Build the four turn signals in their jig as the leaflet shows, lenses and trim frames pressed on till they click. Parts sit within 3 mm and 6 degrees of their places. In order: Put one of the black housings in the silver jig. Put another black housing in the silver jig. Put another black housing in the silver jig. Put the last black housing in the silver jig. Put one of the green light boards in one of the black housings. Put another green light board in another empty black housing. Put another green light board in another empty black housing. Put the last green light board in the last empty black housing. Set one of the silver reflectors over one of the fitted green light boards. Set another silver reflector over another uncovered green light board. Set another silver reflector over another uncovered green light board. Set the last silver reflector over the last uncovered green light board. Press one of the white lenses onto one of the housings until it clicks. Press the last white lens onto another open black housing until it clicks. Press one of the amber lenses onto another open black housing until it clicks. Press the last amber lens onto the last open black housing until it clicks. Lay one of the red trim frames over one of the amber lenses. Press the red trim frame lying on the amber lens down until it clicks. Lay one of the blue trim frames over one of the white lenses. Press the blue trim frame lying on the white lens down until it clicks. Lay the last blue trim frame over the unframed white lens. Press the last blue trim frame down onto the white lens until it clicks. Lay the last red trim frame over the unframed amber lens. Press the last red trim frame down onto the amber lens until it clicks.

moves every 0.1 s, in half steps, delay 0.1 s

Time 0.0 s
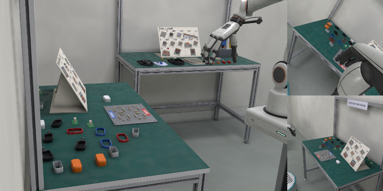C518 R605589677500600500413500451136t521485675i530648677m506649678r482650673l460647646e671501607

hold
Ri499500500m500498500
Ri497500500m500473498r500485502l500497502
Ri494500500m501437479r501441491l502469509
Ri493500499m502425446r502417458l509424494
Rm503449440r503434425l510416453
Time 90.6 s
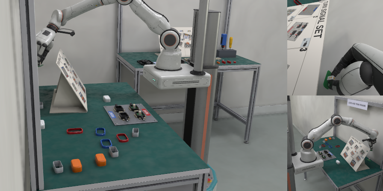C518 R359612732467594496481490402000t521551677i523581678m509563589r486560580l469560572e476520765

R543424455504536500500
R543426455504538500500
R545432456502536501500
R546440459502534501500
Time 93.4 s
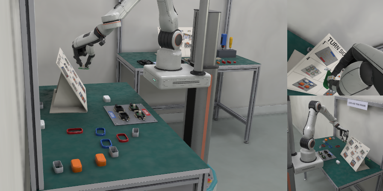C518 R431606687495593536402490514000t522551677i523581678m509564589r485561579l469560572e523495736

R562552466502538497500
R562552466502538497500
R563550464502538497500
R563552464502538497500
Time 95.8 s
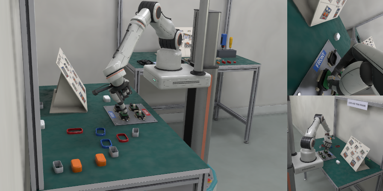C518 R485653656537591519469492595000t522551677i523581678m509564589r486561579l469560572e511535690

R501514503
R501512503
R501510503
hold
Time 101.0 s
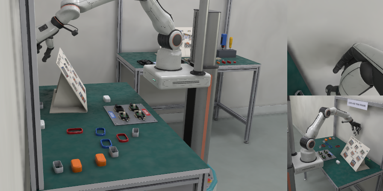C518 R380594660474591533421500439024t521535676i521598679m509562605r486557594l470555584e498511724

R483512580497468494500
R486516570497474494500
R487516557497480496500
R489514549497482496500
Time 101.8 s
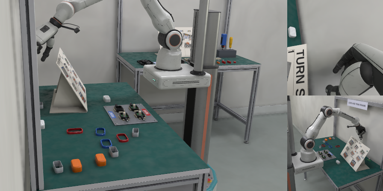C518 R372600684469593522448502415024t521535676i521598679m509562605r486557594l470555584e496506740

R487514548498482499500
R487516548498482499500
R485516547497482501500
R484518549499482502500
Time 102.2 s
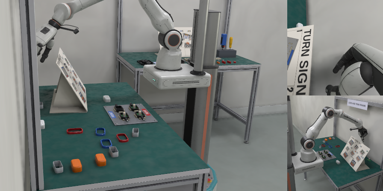C518 R369604693466593516460502408024t521535676i521598679m509562605r486557594l470555584e492507745

R484518549499482502500
R481526563497476501500
R475536582496470500500
R468544594497466501500
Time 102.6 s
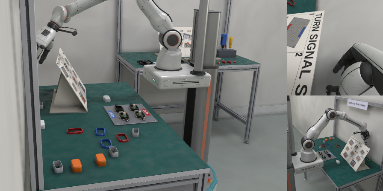C518 R365609705463592509476500403024t521535676i521598679m509562605r486557594l470555584e487510750

R467546596497464501500
R468546594497464501500
R469546597497466498500
R470552591498466499500
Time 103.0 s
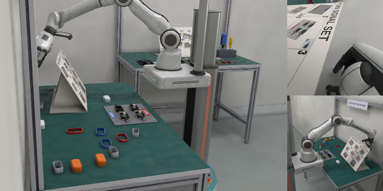C518 R357619725461592496503498400024t521535676i521598679m509562605r486557594l470555584e475522760

R472560583500468500500
R474574559503470504500
R477588533505472507500
R484588496507474508500
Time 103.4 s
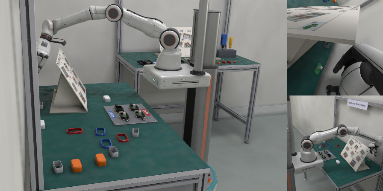C518 R350633740462591487528498404024t521535676i521598679m509562605r486557594l470555584e462545770

R492578457510472508500
R500556431510474508500
R508534424511478504500
R514514434511482501500
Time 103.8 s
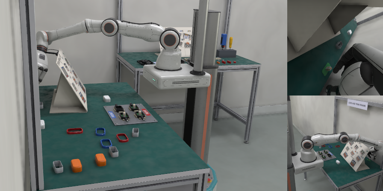C518 R349649731460590484546505411024t521535676i521598679m509562605r486557594l470555584e456565766

R520506444510484499500
R515502465507490499500
R509498484
hold
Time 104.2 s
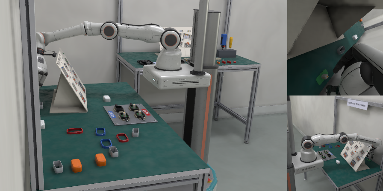C518 R351651721462591487555511417024t521535676i521598679m509562605r486557594l470555584e456569759

R503498502500500500500
hold
R504504497503504499500
R504516497506510497500
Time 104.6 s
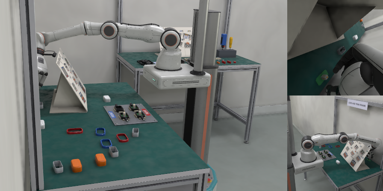C518 R351651721462592487555511417024t521535676i521598679m509562605r486557594l470555584e456569759

R503524495509514496500
R505524496509512496500
R505518496508510498500
R503514499505510498500
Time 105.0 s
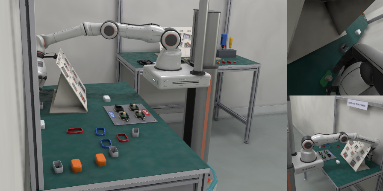C518 R352656720464593496547514413024t521535676i521598679m509562605r486557594l470555584e456568757

R503508499504506500500
R502502501502502501500
R503498499500500500500
hold
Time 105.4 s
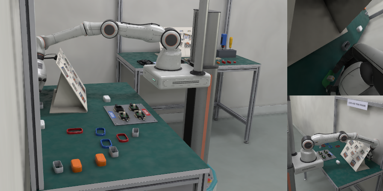C518 R352658720465594500544517412024t521535676i521598679m509562605r486557594l470555584e456567755

hold
Rt500505500i500493499
hold
Rt500504500i500494500
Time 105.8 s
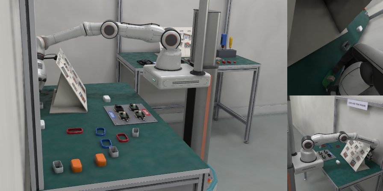C518 R352658720465594500544516412019t521538677i521595678m509562605r486557594l470555584e456567755

Rt500504500i500495500
Rt500504500i500495500
Rt500504500i501494500
Rt500504500i500498500
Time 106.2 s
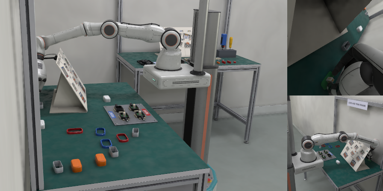C518 R352658720465594500544516412011t521543677i522588678m509562605r486557594l470555584e456567755

Rt500504500i500501500
Rt500504500
Rt500504500
Rt500504500
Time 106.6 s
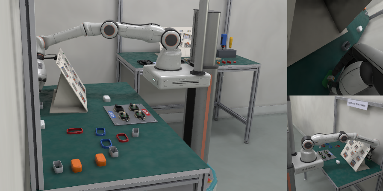C518 R352658720465594500544516412006t522548677i522588678m509562605r486557594l470555584e456567755

Rt500504500
Rt500504500
Rt500504500
Rt500504500
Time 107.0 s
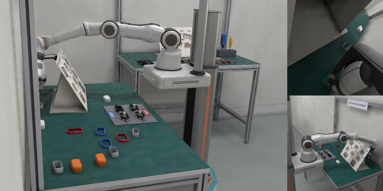C518 R352658720465594500544516412001t522553677i522588678m509562605r486557594l470555584e456567755

Rt499500500i500499500
Rt500503499i501494499m500500499r500500499l500500499
Rt501508497i502489497m500499495r500500496l500501497
Rt502512496i502488496l501501496
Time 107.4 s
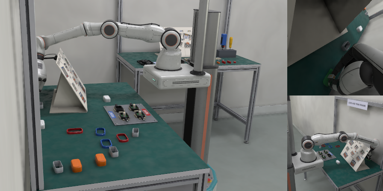C518 R352658720465594500544516412000t521554677i522586678m509562605r486557593l470555584e456567755

Rm500500495r500500496l501501496
R499494511499498502500t501512496i501489497m500500495r500500496l501501496
R494488527497494505500r500500496
R489482544494492506500m500500496r500501496l500501497
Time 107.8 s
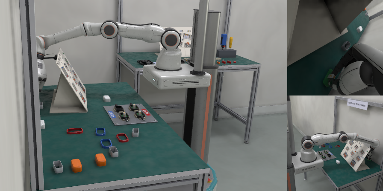C518 R351658721464593499545516412000t521555676i522586678m509562598r486557587l470557578e456567756

R488478555493494508500m500500496r500501496l500501497
R491474561493498508500
R493466567492504507500t502510497m500500496r499501496l500501497
R494450563492512502500
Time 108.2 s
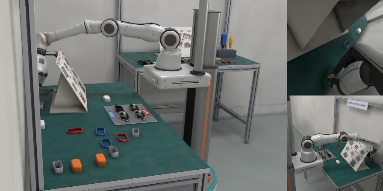C518 R348652733459591493547515413000t521556676i522586678m510562593r486558583l470558575e456566762

R499426555493522496500m500501497r500502498l500501498
R509406533494528494500
R521406503494532494500m500502498r500502499
R529412477496534495500
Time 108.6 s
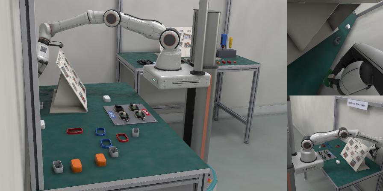C518 R349636743459591495531508405000t521555676i522586678m510563590r486559580l469559572e459552769

R532418463497534496500
R537420454497536496500
R539424451497538498500
R539424451498538499500
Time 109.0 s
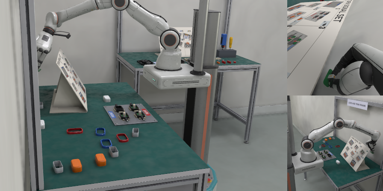C518 R356619735462592503504505400000t521555676i522586678m510564589r486560580l469559572e470528765

R540426453498536499500
R538426452498536499500
R538428452498536499500
R537428454500536500500
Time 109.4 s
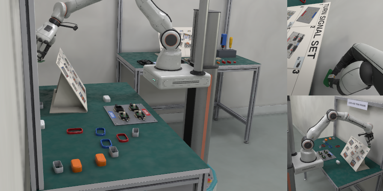C518 R364603725465593512476503403000t521555676i522586678m510564589r486560580l469559572e486511759

R538430457500536500500
R540432458500536500500
R545440461501538498500
R549452466501536498500
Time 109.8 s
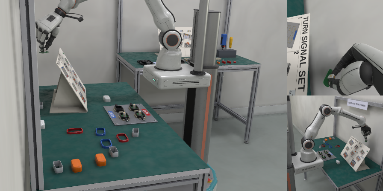C518 R372589716469593521450503413000t521555676i522586678m510564589r486560580l469559572e500501754

R554464468501534498500
R561476472501534498500t503510497r499501499
R567490473503536499500
R572500474502536497500
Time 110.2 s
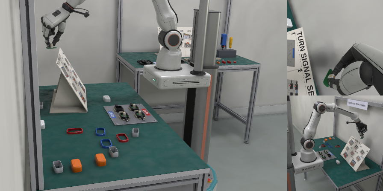C518 R385583710477593528429504429000t521555676i522586678m510564589r486561579l469559572e513495752

R573510476502536497500
R573518479502538497500
R572526481502538497500
R565534481502538497500
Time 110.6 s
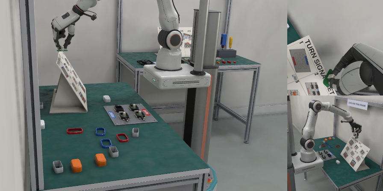C518 R401585705487593533413505451000t522555676i522586678m510564589r485561579l469559572e522492751

R564542480502540497500
R561546481502540497500
R561550481500538496500
R560552483501538494500
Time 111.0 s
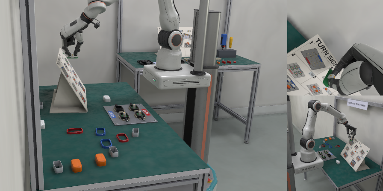C518 R415594701498594535403506478000t522555676i522586678m510564589r485561579l469559572e524492748

R562552484501538494500
R560550483500538496500
R559552485500540496500
R559550485500538496500
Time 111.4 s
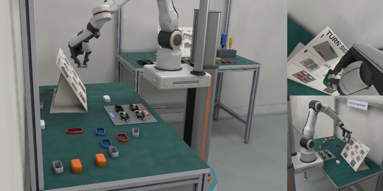C518 R428606696510594533401509506000t522555676i522586678m510564589r485561579l469559572e522494742

R559550485500538496500
R562550484498538495500
R561552486497538496500
R560550487497538496500
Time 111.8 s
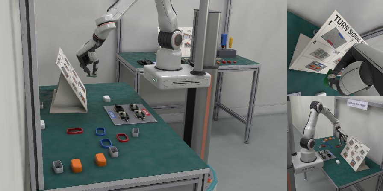C518 R441617692521594528407511534000t522555676i522586678m510564589r485561579l469559572e519497735

R561550486497538496500
R559550485497538496500
R561550486497538496500
R561548486497536496500
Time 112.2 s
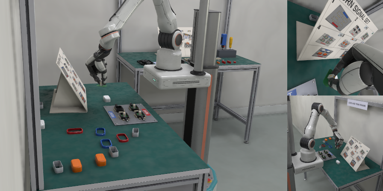C518 R455628688529594519420513559000t522555676i522586678m510564589r485561579l469559572e517500728

R560548487497536496500
R560550487497538498500
R560552487497538498500
R560552487497536498500
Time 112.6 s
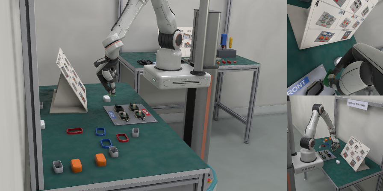C518 R468639684533594508440514579000t522555676i522586678m510564589r485561579l469559572e515504721

R547548490497528498500
R532544495497520498500
R514526499
R506508501
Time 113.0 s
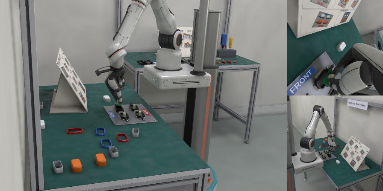C518 R477650682534594500456516588000t522555676i522586678m510564589r485561579l469559572e513508715

R502498501498500499500
hold
R499498502500502500500
R500504496506510506500
R500510488514518512500
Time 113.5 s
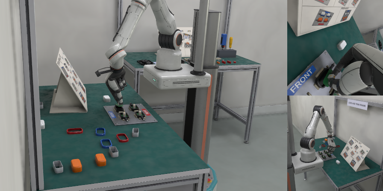C518 R478650681535594500457516589000t522555676i522586678m510564589r485561579l469559572e513509715

R501514489510514510500
R501516498
R500516504500500500500
R501514503
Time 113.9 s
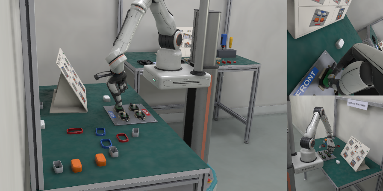C518 R477653679529596503464508593000t522555676i522586678m510564589r485561579l469559572e512513710

R500510500
R500504500
hold
hold
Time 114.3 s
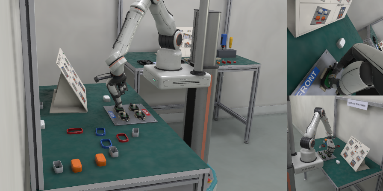C518 R477656680529596503464508593000t521557676i522587678m510564589r485561579l469559572e511514709

R499500497509498500500
R500500496518498501500
R501502494520498502500t502508498i502486496
R501502494518498501500
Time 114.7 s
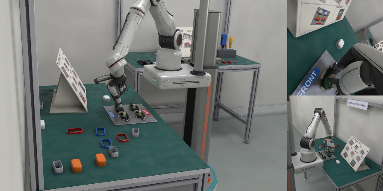C518 R477656680529595510464502593000t522556676i522586678m510564589r485561579l469559572e511517706

R501504498513498501500
R500504500507498499500
R502502501503500499500
hold
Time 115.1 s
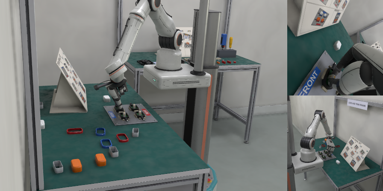C518 R477657679528594520462492592000t522555676i522585678m510564589r485561579l469559572e510523701

hold
Rt501508498i501491497
Rt500502499i500497499
R501500503t500499500i500501500
Rt500498500
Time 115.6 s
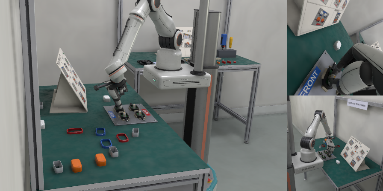C518 R477657679529594520463492592000t522555676i522586678m510564589r485561579l469559572e510523700

Rt500498500i500501500
Rt500497500i499502500
R500496500t500492500i499505499m500499502r500499502l500499502
R500490500t500482500i500510499m500496506
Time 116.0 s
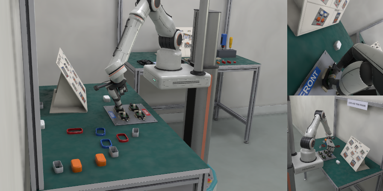C518 R477657679529594520463492592002t522554676i522588678m510564589r485561579l469559572e510523700

R498470499500498500500t500476500i500510500m499500508r500497508l501497507
R493456496501496498500t500476501i500508501m499497508r500498506l501499504
R469460478503484495500t500486501m499500509l501498507
R443472463504474489500t500502501i500499500m500500508r500500503l501499506
